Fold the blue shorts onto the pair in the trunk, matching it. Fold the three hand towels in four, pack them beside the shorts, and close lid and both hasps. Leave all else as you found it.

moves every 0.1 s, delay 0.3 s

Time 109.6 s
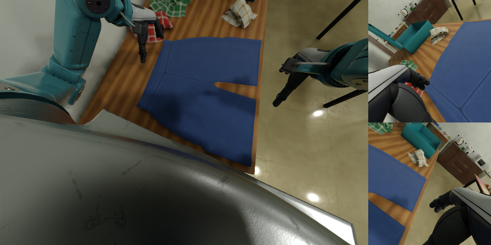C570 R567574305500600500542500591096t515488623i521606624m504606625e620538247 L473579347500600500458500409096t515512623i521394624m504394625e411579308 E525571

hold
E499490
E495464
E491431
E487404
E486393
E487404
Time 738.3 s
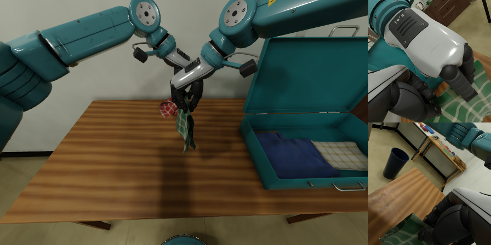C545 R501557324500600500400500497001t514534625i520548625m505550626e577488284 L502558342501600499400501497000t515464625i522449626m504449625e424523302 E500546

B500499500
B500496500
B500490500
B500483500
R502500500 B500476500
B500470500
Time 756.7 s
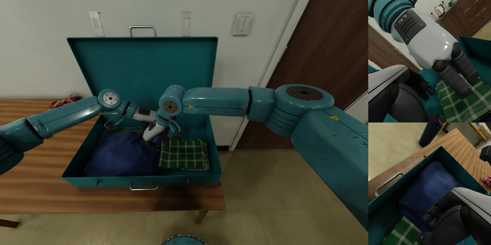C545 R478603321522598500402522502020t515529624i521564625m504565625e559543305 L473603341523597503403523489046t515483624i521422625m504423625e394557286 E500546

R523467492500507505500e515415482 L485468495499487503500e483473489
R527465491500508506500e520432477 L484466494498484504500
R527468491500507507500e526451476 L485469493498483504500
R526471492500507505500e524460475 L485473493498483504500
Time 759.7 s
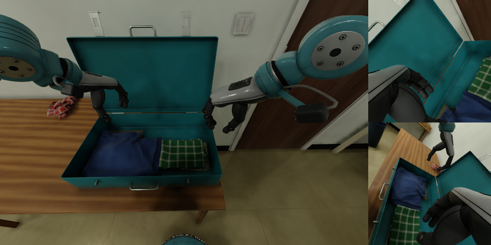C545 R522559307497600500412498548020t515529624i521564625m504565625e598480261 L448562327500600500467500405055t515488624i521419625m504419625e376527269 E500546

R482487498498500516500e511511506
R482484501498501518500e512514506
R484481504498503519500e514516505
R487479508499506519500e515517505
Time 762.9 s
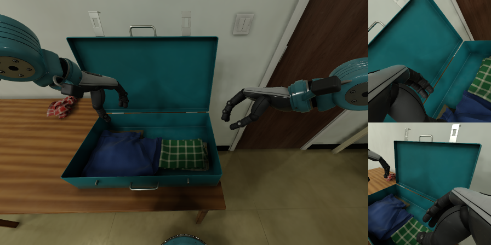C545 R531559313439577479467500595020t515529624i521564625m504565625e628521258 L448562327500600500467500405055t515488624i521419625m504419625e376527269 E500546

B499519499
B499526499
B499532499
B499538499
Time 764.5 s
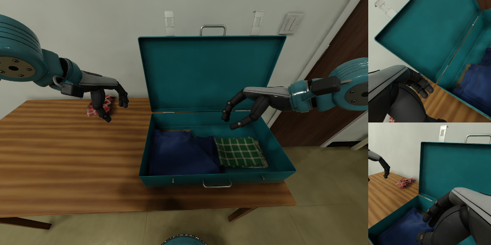C545 R531559313439577479467500595020t515529624i521564625m504565625e632521259 L448562327500600500467500405055t515488624i521419625m504419625e380527269 E500546

B498572498
B498570498
B498568497
B498565497
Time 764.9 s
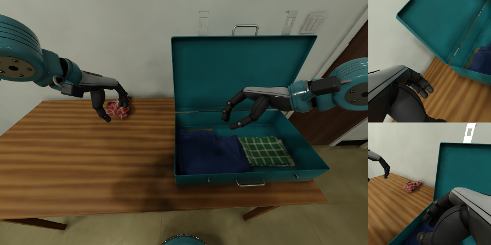C545 R531559313439577479467500595020t515529624i521564625m504565625e632521258 L448562327500600500467500405055t515488624i521419625m504419625e380527269 E500546

B498563498
B498559499
B498555498
B498550498
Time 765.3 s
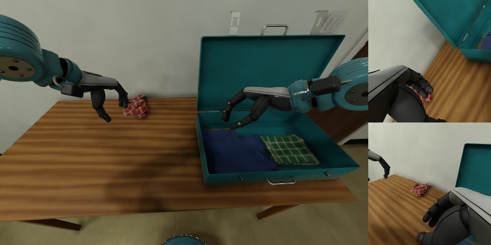C545 R531559313439577479467500595020t515529624i521564625m504565625e632521259 L448562327500600500467500405055t515488624i521419625m504419625e380527269 E500546

B499545498
B499540499
B499534499
B499528499
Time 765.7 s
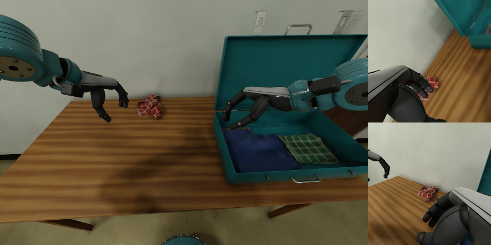C545 R531559313439577479467500595020t515529624i521564625m504565625e631521258 L448562327500600500467500406055t515488624i521419625m504419625e379527269 E500546

B499521499
B500515500
B500509500
hold
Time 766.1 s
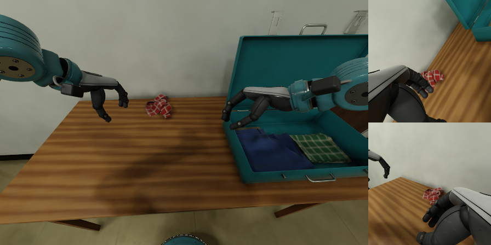C545 R531559313439577479467500595020t515529624i521564625m504565625e629521258 L448562327500600500467500406055t515488624i521419625m504419625e378527269 E500546

hold
hold
hold
hold
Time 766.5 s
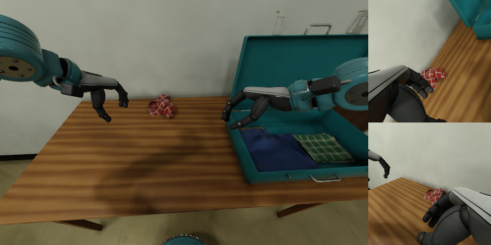C545 R531559313439577479467500595020t515529624i521564625m504565625e628521258 L448562327500600500467500406055t515488624i521419625m504419625e376527269 E500546

B502500499
B510501494
B517503489
B516503489
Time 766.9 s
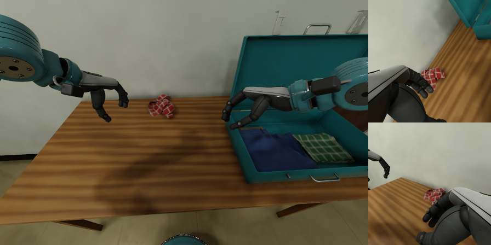C545 R531559313439577479467500595020t515529624i521564625m504565625e628521258 L448562327500600500467500405055t515488624i521419625m504419625e376527269 E500546

hold
hold
hold
hold
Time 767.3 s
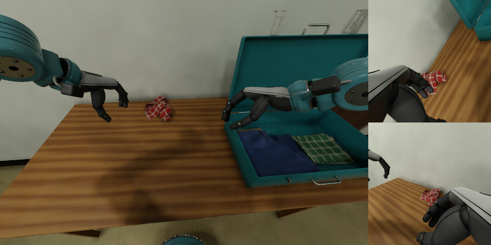C545 R531559313439577479467500595020t515529624i521564625m504565625e628521257 L448562326500600499467499405055t515488624i521419625m504419625e376527267 E500546

hold
hold
hold
hold
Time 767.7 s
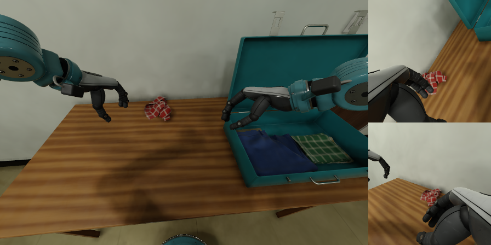C545 R531559313439577479467500595020t515529624i521564625m504565625e628521258 L448562327500600500467500405055t515488624i521419625m504419625e376527269 E500546

hold
R500501500 L500501500
R500506500e502516503 L500506500e500513504
R500513501e503531505 L500514501e500528507
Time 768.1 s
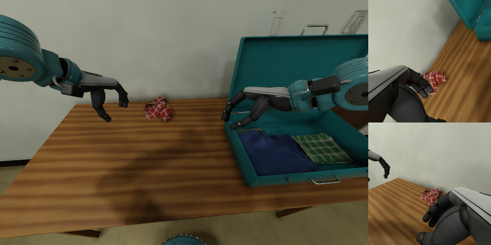C545 R531559313439577479467500595020t515529624i521564625m504565625e628521258 L448562327500600500467500405055t515488624i521419625m504419625e376527269 E500546

R500521502499500500500e503540507 L500521502499500500500e500536510
R500525502e503541507 L500525502e500537510
R500530500e503543506 L500530500e500540509
R500526500e502537505 L500526500e500536508
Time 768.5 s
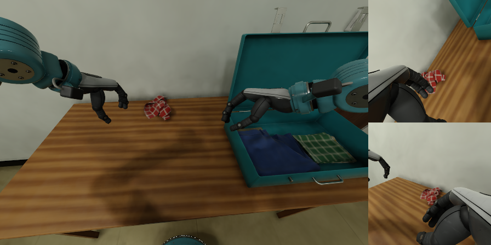C545 R531560312439577479467500595020t515529624i521564625m504565625e629524258 L448562325500600499467500405055t515488624i521419625m504419625e376529269 E500546

R500522500e502531505 L500522500e500531508
R500521500e502531505 L500521500e500530508
R500522500e502532505 L500522500e500530509
R500524500e502532505 L500524501e500531509
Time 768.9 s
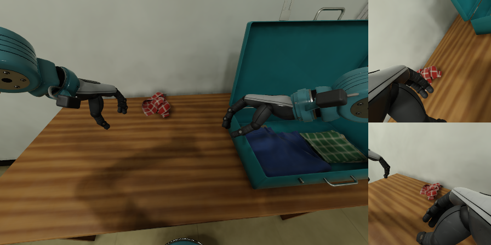C545 R531561308439577479467500594020t515529624i521564625m504565625e630531256 L448564321500600499467499405055t515488624i521419625m504419625e376535268 E500546

R500523500e501531505 L500523500e500531509
R500523500e501532505 L500523499e500532509
R500521499e501531506 L500521499e501531510
R500517499e501531506 L500518499e502530511
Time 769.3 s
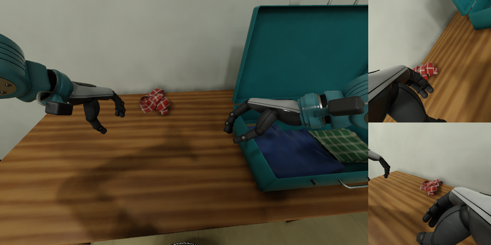C545 R531561303439577479467500594020t515529624i521564625m504565625e631534253 L448563316500600499467499405055t515488624i521419625m504419625e376538266 E500546

R499512499e501527506 L500512499e503526512
R499505498e500518504 Le503517509
L501500499500500500500
L500499499
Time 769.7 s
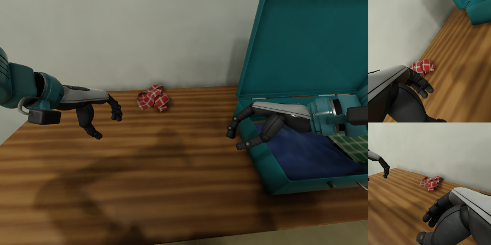C545 R531559298439577479467500595020t515529624i521564625m504565625e631538250 L448562311500600499467499405055t515488624i521419625m504419625e376541265 E500546

R500501500500500500500
R500502501
L500501501
L500502507500497500500
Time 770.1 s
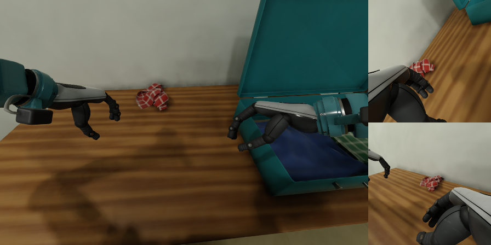C545 R531558296439577479467500594020t515529624i521564625m504565625e631540251 L448560310500600500467500405055t515488624i521419625m504419625e377544266 E500546

L499503517500493500500
L498506530500488500500
L498508538501484500500
L498510543501483500500
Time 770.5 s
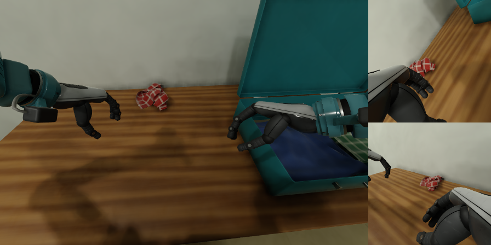C545 R531558296439577479467500595020t515529624i521564625m504565625e631540250 L448561312500600499470500405055t515488624i521419625m504419625e377544267 E500546

L498510544501482501500
L498512545501482501500
L498512545501482500500
L498513545501482500500
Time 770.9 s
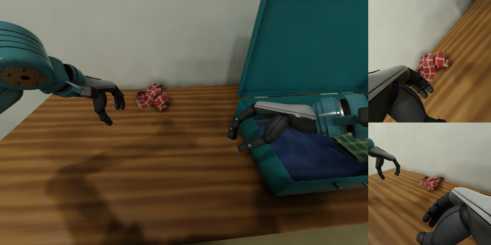C545 R531558296439577479467500595020t515529624i521564625m504565625e631540250 L446564328500600499492499400055t515488624i521419625m504419625e383546274 E500546

L498514546501482500500
L499515547501483501500e527500519
L499516548501485501500e529498519
L499516548501486500500e532498519
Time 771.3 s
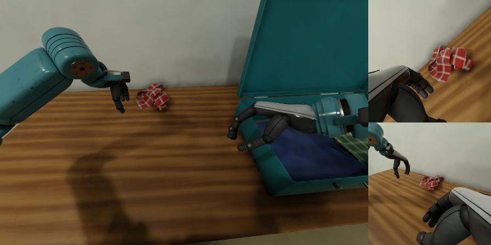C545 R531558296439577479467500595020t515529624i521564625m504565625e631540250 L446569347500600499518499402055t515488624i521419625m504419625e393548283 E500546

L500518548501486500500
L501517544502487500500
L501516539502489500500
L500513531501492500500
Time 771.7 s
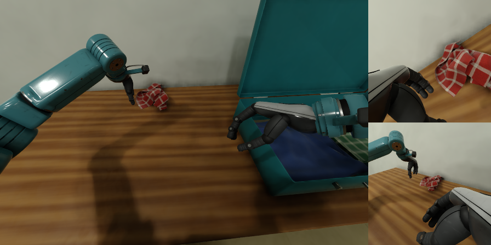C545 R531558296439577479467500595020t515529624i521564625m504565625e631540250 L445576366500600499539499408055t515488624i521419625m504419625e405548291 E500546

L500510524501494501500
L501505514
L501502506501499500500
hold
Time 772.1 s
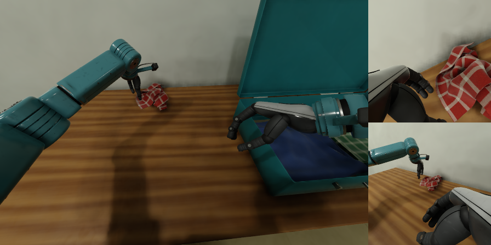C545 R531558296439577479467500595020t515529624i521564625m504565625e631540250 L445582381500600499552499415055t515488624i521419625m504419625e420547297 E500546

hold
L499506501
L498512503500499500500
L497518505
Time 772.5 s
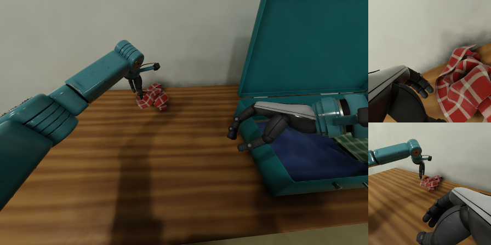C545 R531558296439577479467500595020t515529624i521564625m504565625e631540250 L445583384500600500554500416055t515488624i521419625m504419625e425546299 E500546

L497521507501499500500
L497523507
L497522507500499500500
L497518505
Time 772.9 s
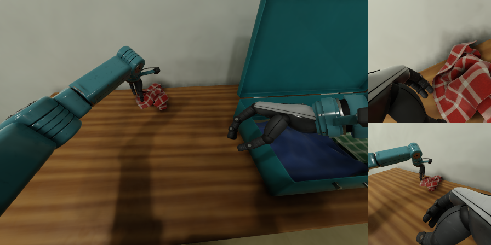C545 R531558296439577479467500595020t515529624i521564625m504565625e631540250 L444588385500600500555500416055t515488624i521419625m504419625e426547298 E500546

L498511503
L499505502
hold
hold
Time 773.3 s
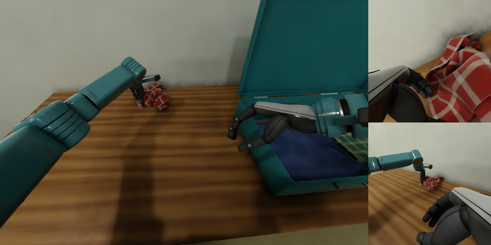C545 R531558296439577479467500595020t515529624i521564625m504565625e631540250 L443597388500600500556500417055t515488624i521419625m504419625e430550299 E500546

L500500500
hold
L500502500
L500503500
L500504500
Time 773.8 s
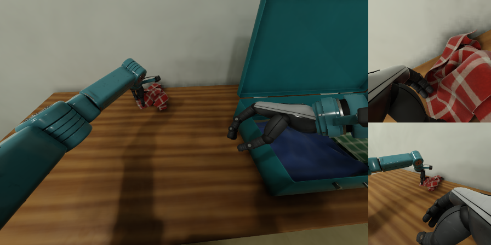C545 R531558296439577479467500595020t515529624i521564625m504565625e631540250 L443597388500600500556500417055t515488624i521419625m504419625e431551299 E500546

L500504500
L500504500
L500504499
L500505499500500500500
